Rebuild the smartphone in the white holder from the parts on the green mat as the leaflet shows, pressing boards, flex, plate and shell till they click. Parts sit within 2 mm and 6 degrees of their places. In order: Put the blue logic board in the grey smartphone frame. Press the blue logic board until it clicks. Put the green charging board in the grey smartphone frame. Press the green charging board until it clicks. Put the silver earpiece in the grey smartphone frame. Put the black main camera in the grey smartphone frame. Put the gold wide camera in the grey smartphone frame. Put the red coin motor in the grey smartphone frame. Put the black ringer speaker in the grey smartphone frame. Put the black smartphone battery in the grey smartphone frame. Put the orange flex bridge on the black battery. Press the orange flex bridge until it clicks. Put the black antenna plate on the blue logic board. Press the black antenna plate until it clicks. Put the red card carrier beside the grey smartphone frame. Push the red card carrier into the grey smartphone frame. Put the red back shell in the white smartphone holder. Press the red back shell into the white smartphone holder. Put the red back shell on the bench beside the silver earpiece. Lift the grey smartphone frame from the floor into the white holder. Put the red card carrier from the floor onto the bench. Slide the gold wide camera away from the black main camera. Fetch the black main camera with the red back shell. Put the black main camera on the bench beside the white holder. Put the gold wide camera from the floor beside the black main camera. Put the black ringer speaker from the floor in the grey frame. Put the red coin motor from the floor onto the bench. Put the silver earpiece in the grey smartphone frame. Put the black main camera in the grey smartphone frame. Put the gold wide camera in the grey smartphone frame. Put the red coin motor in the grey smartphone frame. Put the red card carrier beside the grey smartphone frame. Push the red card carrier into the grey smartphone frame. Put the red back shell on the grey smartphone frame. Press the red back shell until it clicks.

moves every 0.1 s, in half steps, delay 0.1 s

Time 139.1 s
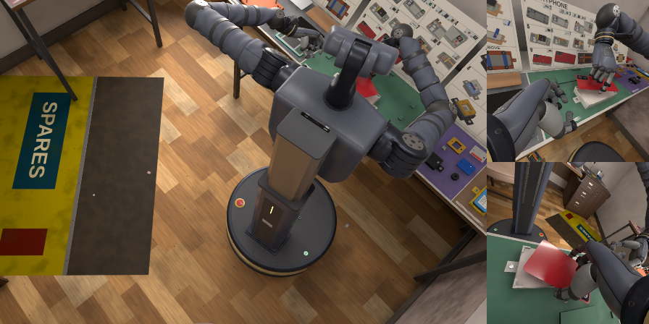C566 R624822476501600495406499467050t515502624i515590625m506545563r489543556l478542551e673785419 L584818499538563433413500451009t518470607i518436608m506457574r490460566l479461560e474761496

R495508482500456500500t500509500i501490500e493468523
R496508489500474500500e492486515
R500504494498490499500e496494507
Rm500500499
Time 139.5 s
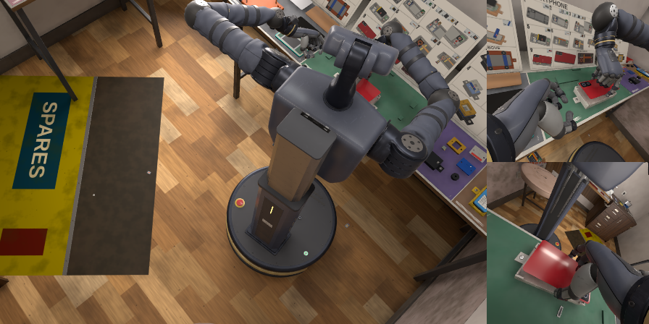C566 R622824473503600496422499438050t515502624i515589625m506545563r489543556l478542551e672778423 L584818499538563433413500451009t518470607i518436608m506457574r490460566l479461560e474761496

R500500500500500500500
hold
hold
R500504500503500503500
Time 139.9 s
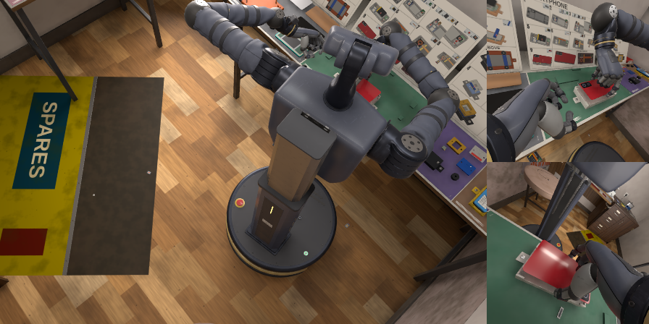C566 R623824473503600495422499437050t515502624i515589625m506545563r489543556l478542551e672777424 L584818499538563433413500451009t518470607i518436608m506457574r490460566l479461560e474761496

R500510500505498504500
R503514500507498504500
R504516498507500504500
hold
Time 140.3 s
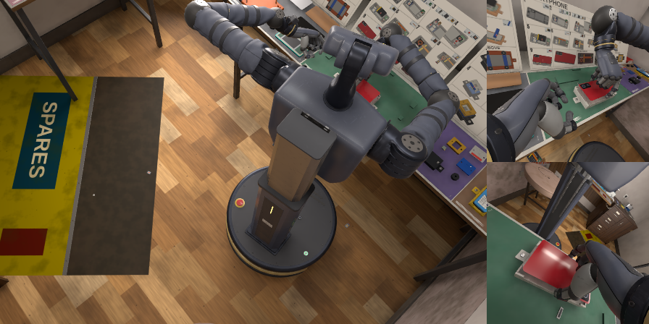C566 R623826473501600498423500436050t515502624i515589625m506545562r489543556l478542551e672779423 L584818499538563433413500451009t518470607i518436608m506457574r490460566l479461560e474761496

R500504497502500501500
hold
R500500500
hold
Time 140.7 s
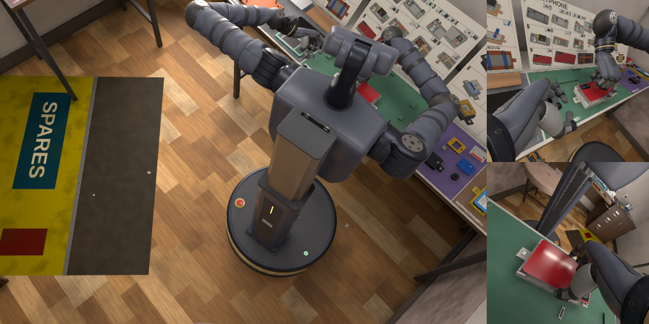C566 R623827473500600501423500436050t515502624i515589625m506545562r489543556l478542551e673780421 L584818499538563433413500451009t518470607i518436608m506457574r490460566l479461560e474761496

hold
hold
Rt500505500i500496500
Rt499500500i500499500
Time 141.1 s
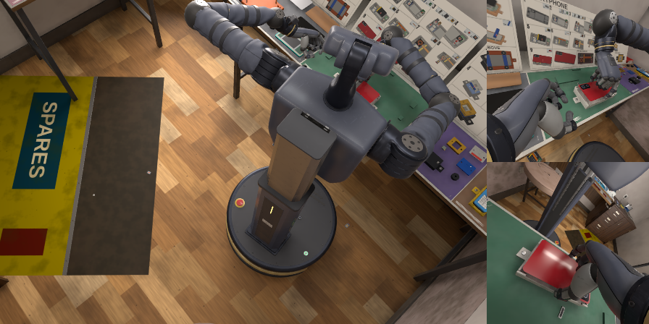C566 R623827473500600501423500436050t515502624i515589625m506545562r489543556l478542551e673780421 L584818499538563433413500451009t518470607i518436608m506457574r490460566l479461560e474761496

Rt500498500i500501500
Rt500497500i500502500
Ri500503500
hold
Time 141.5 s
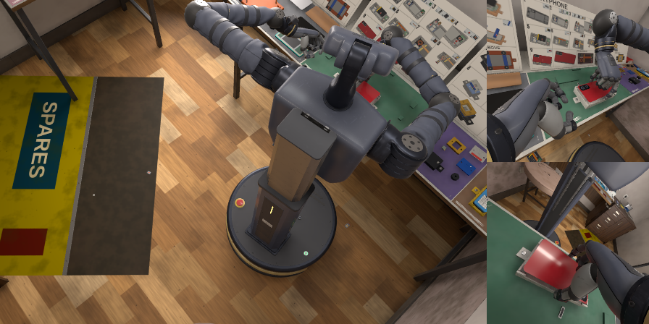C566 R623827473500600501423500436054t515499624i515591625m506545562r489543556l478542551e673780421 L584818499538563433413500451009t518470607i518436608m506457574r490460566l479461560e474761496

Ri500502500m500499503r500499502l500499502
Rt500501500m500499506r501497503
Rr500498506l501498505
Rm500500506r500499504l501499504
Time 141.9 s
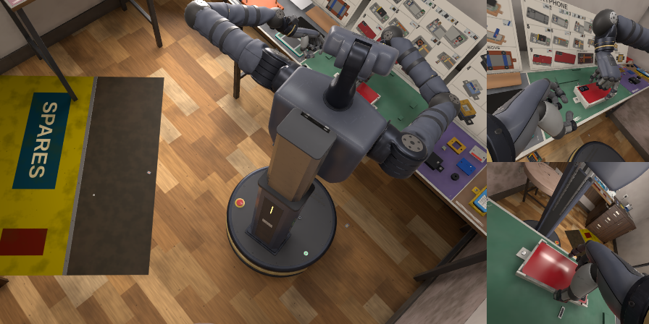C566 R623827473500600501423500436055t515499624i515594625m506544566r490541558l478541553e673780421 L584818499538563433413500451009t518470607i518436608m506457574r490460566l479461560e474761496

Rm500500506r500500503l500500503
Rr500500502l500500502
Rm500500503r500500502
R502494501r500500502l500500502
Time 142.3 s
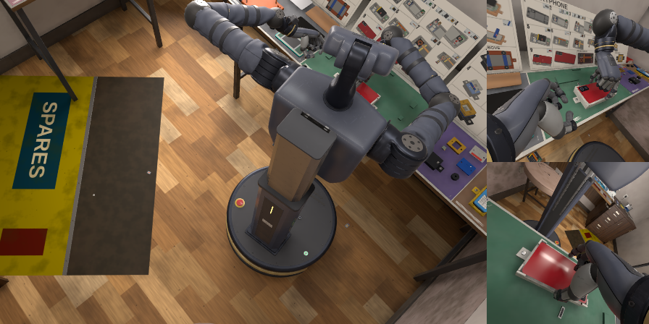C566 R623827473500600501423500436054t515500624i515594625m506543573r490540563l478540557e673780421 L584818499538563433413500451009t518470607i518436608m506457574r490460566l479461560e474761496

R504482501r500500502
R510480506500504500500r500500502l501500501
R519490509498512499500
R528498514495522496500
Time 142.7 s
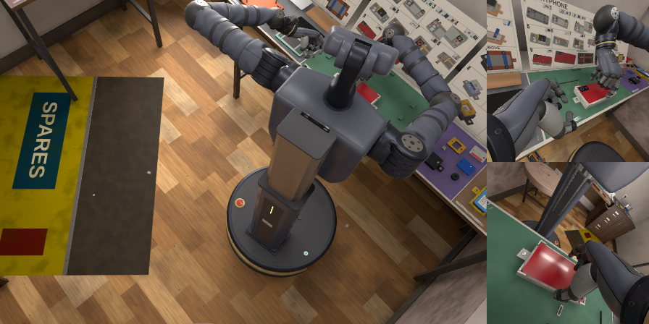C566 R624824473500600501422500437054t515500624i515594625m506543574r490540565l478540559e674778421 L584818499538563433413500451009t518470607i518436608m506457574r490460566l479461560e474761496

R535500518494528498500l500499501
R535500518494528498500
R528500514495522496500
R518500510497514497500
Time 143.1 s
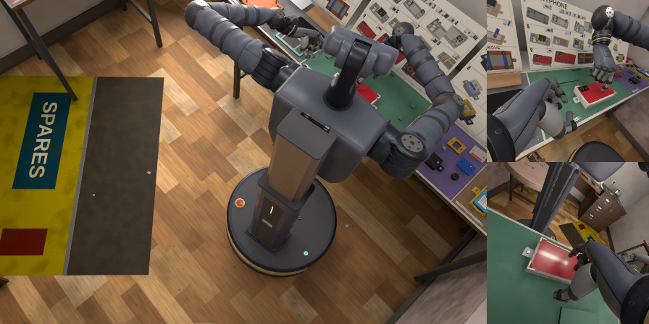C566 R631824476501600496412499453054t515500624i515594625m506543574r490540566l479539560e675778420 L584818499538563433413500451009t518470607i518436608m506457574r490460566l479461560e474761496

R507502504
R502506501
R500512500
R500514500
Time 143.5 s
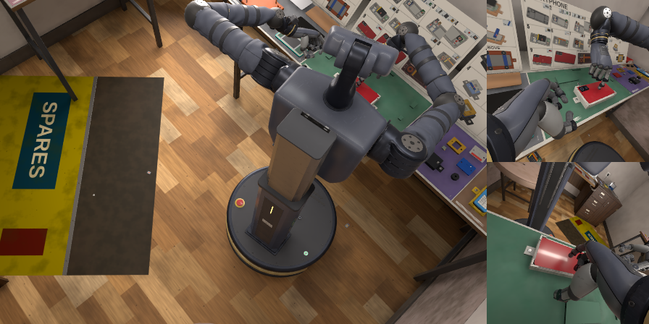C566 R633825478502600495409500458054t515500624i515594625m506543574r490540566l478539560e675778420 L584818499538563433413500451009t518470607i518436608m506457574r490460566l479461560e474761496

R498514499
R498514499
R500516500
R500514500e500498500
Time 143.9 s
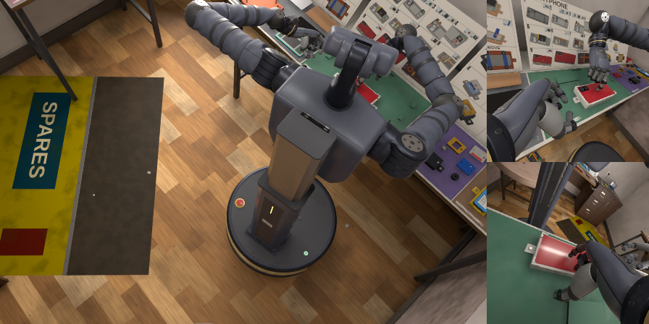C566 R633827478502600495409500458054t515500624i515594625m506543574r490540566l478539560e675779420 L584818499538563433413500451009t518470607i518436608m506457574r490460566l479461560e474761496

hold
hold
hold
hold
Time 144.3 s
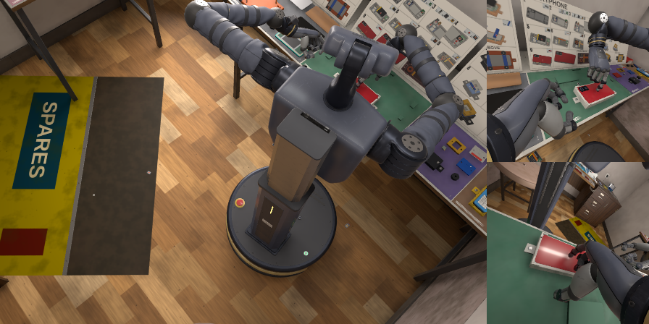C566 R633828478500600494409498458054t515500624i515594625m506543574r490540566l478539560e675778420 L584818499538563433413500451009t518470607i518436608m506457574r490460566l479461560e474761496

R501516498
R500518500i499500501
hold
R498518499502502494500
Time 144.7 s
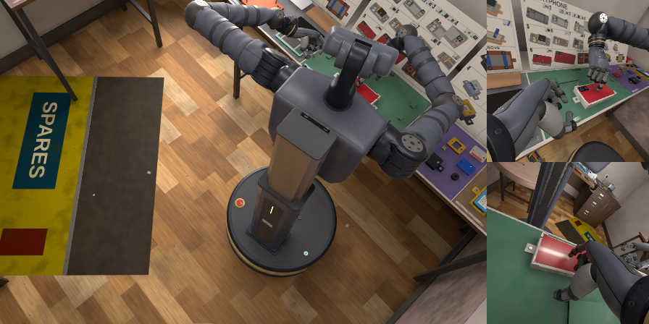C566 R633828478500600494409498458054t515500624i515595625m506543574r490540566l478539560e675779420 L584818499538563433413500451009t518470607i518436608m506457574r490460566l479461560e474761496

Ri499499500
hold
R498520499
R500522500
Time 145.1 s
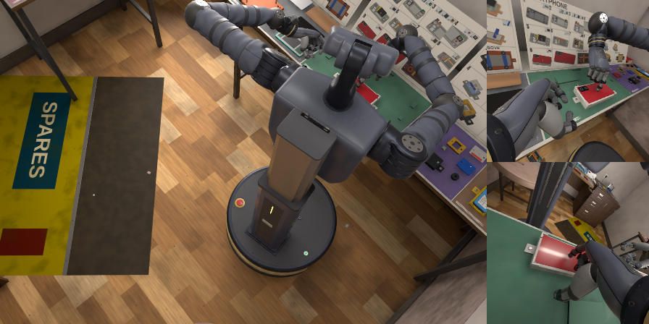C566 R633828478500600495409497458054t515500624i515594626m506543574r490540566l478539560e675779420 L584818499538563433413500451009t518470607i518436608m506457574r490460566l479461560e474761496

R500524500
hold
Ri500499500
hold
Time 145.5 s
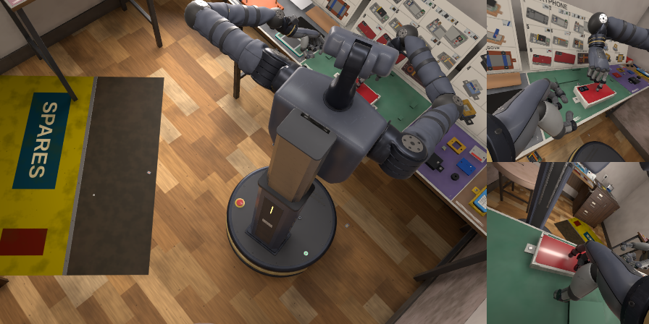C566 R633828478499600494409497458054t515500624i515594625m506543574r490540566l478539560e675779420 L584818499538563433413500451009t518470607i518436608m506457574r490460566l479461560e474761496

R498524499
R498524499
R498526499
R498528499
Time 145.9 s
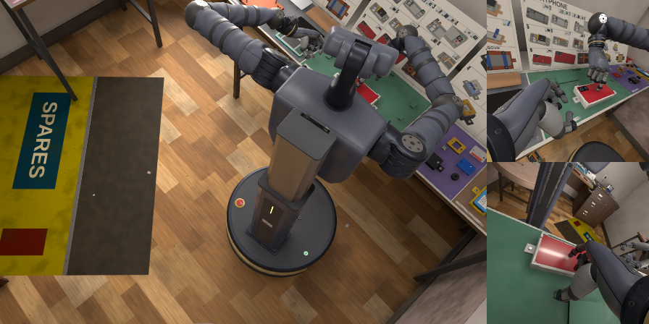C566 R633828478499600494409497458054t515500624i515594625m506543574r490540566l478539560e675779420 L584818499538563433413500451009t518470607i518436608m506457574r490460566l479461560e474761496

R498530499
R498530499502500491500
hold
Ri499499501
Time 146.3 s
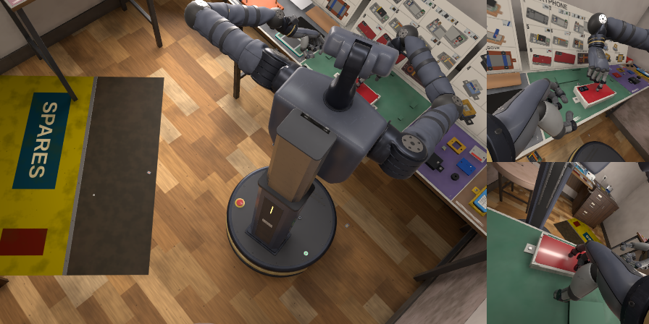C566 R633828478498600494409496458054t515500624i515594625m506543574r490540566l478539560e675779420 L584817499538563433413501451009t518470607i518436608m506457574r490460566l479461560e474761496

R498528499t500502501i499497501 Lt500501500i500499500
R498514499t500511500i499489500 Lt499510501i499491500
R498490499t500513500i500489500 Lt497516504i497483505
R500462500501508490500i500489500 Lt497517511i498479514
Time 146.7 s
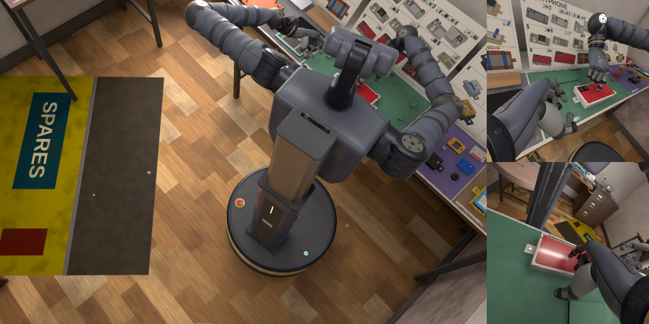C566 R632828477499600494409496458047t515506625i514591625m506543574r490540566l478539560e675779420 L584818499538563433413500451017t517476607i517430608m506457574r490460566l479461560e474761496

R504436498497522492500t500504500 Lt498514512
R508434488490536494500t500499500i501500500 Lt498508509
R514448478484550494500t501504500i501495500m500500499r500500499l500500499e535476469
R518466473481552497500t500502500i500497500m499500500r500501500 L511502491506498505500t499501501
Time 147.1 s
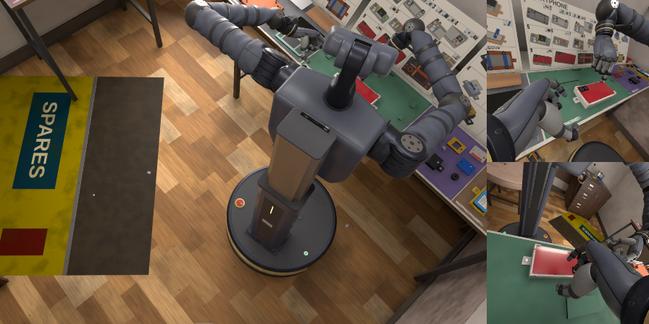C566 R634816476502599488403500477036t515512624i515583626m506543574r490540566l478539560e678775418 L584817499538563433413500451043t514493620i515412622m506457574r490460566l479461560e474761496

R521478473483548498500t500505500i500494500 L528504480515496510500t501501500
R519486472484542500500t499500500i499500500m500500501r500500501l501500500 L541504472521496513500
R517488475487536502500i500501500 L543502469522496514500
R513492479489530504500t500499500 L541500469522494514500
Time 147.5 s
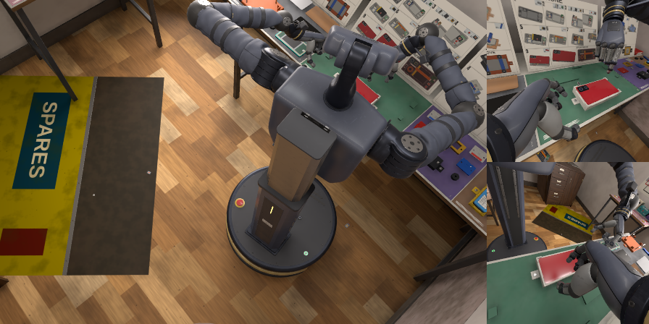C566 R638811470498597476401500511031t515515624i515578626m506543574r490540566l479539559e686773409 L590819495535573441414499449044t515494621i515412622m506457574r490460566l479461560e476762497

R513496482490526502500 L539502471521494513500t500501500
R513496482490524502500 L539504473521494513500e541516529
R514494478492528503500 L546504469525494517500e556526536
R522494469488540505500e527496439 L565504456534492522500e599556548
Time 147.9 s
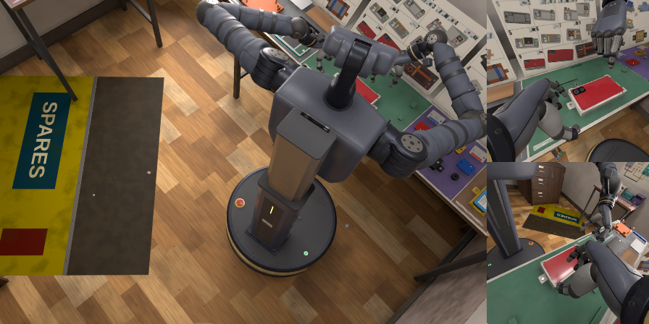C566 R640810465491595470405500531032t515515624i515579626m506543575r490540566l479539559e690773402 L598820489528584454416499446045t515494621i515412622m506457574r490460566l479461560e483765503

R527494460485550508500e532496421 L581506444541488529500e652576554
R530494457485554511500e529498413 L588506442544486531500e697574546
R530494457484554512500 L587508443542488531500e719548527
R531492456485556514500 L571516450536490526500e695524506
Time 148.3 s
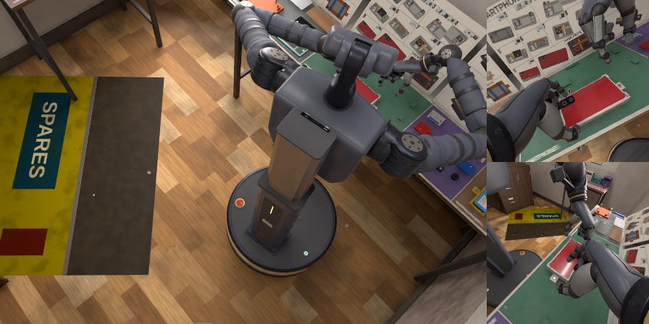C566 R645808457473591467422500563032t515515624i515579626m506543575r490540566l479539559e696773386 L614821479512598482421499439045t515494621i515412622m506457574r490460566l479461560e512779513

R531492453487556515500 L551520463528492522500
R530492451490558518500 L527514478517496515500
R528492450491558519500 L508506491
R528494450491558519500
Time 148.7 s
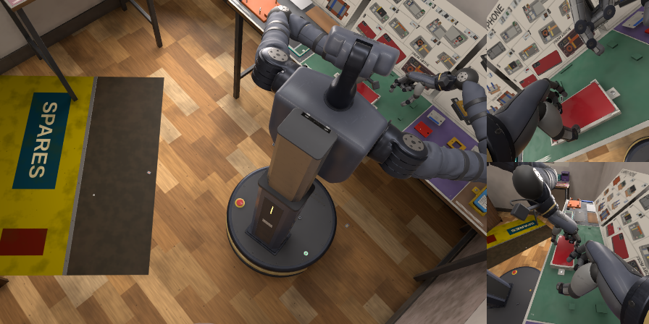C566 R651806447450583476456499590032t515515624i515579626m506543575r490540566l479539559e699772363 L623824473500600499424499435045t515494621i515412622m506457574r490460566l479461560e544782512

R528494450493558520500
R529494449497558521500
R529494449500556521500
R528494447500556521500
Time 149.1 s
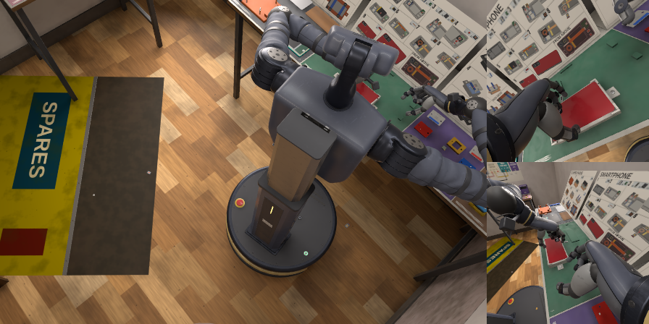C566 R656804437432573499498499600032t515515624i515579626m506543575r490540566l479539559e695766337 L623825473499600499424499435045t515494621i515412622m506457574r490460566l479461560e544783512

R524494449501556520500
R520494456504548517500
R516496466505538512500
R512498481503522508500
